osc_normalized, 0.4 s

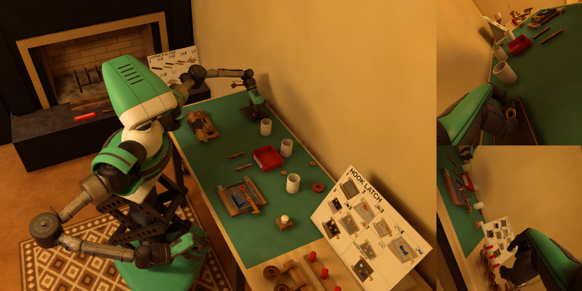R 444 -317 184, 74 20 -65, 25 81 53, 20, tips 15 22 124, 15 71 125, 6 43 74, -10 40 66, -21 40 59. L 321 678 30, 3 -8 -100, -81 58 -7, 19, tips 14 -27 124, 24 -59 125, 6 -62 125, -10 -43 56, -22 -42 51. Base. Camera 798 -1000 1389, -29 68 -68, 93 36 -3

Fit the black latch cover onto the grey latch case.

[0.000, 0.000, 0.000, 0.000, 0.000, 0.000, 0.57, 0.000, 0.000, 0.000, 0.000, 0.000, 0.000, 0.000, 0.000, 0.000, 0.000, 0.000, 0.000, 0.000, 0.000, 0.000, -0.107, -0.296, 0.018, -0.037, -0.018, -0.242, 0.93, 0.000, -0.011, -0.009, 0.000, 0.000, 0.000, 0.001, 0.006, -0.003, 0.000, 0.000, 0.000, 0.000, 0.000, 0.000, 0.000, 0.000, 0.000]
